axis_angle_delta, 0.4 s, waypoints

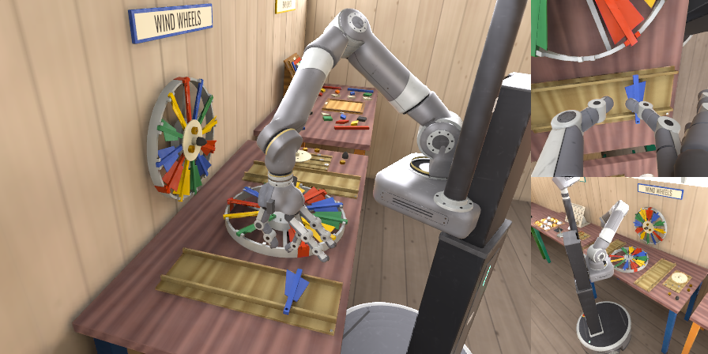R 228 468 927, -7 -1 -100, -94 -32 7, 20, tips 0 -22 176, 30 124 157, 0 20 178, -30 124 157. Base. Camera -291 1059 1520, 63 -63 -46, -70 -71 2

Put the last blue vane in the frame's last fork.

position: -7.3 5.0 -2.0; rotation: 0.05 -0.21 0.98 7.5; gripper: 2.0; thumb: 0.0 0.0 0.0; index: 0.0 -0.1 0.1; middle: 0.0 0.0 0.1; ring: 0.0 -0.1 0.0
base: 0.0 0.0 0.0
